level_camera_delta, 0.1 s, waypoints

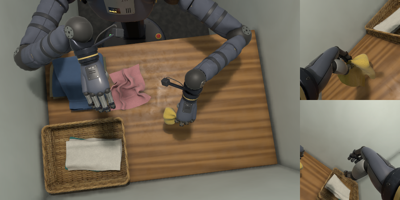R -126 687 69, 14 87 -48, 24 -50 -83, 40, tips 15 19 124, 21 74 126, 4 74 126, -12 75 122, -27 76 109. L 126 937 25, -1 99 -10, 16 11 98, 1, tips 17 -46 122, 22 -62 126, 4 -61 126, -12 -55 122, -28 -56 109. Base. Camera 1169, 0 100 10, 100 0 0

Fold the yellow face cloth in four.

R500500500500500500501t500499500i500500500m500500500l501500500 L501500502500500500499t505466478i497527488m501512495r500500500l500499500 B500500500
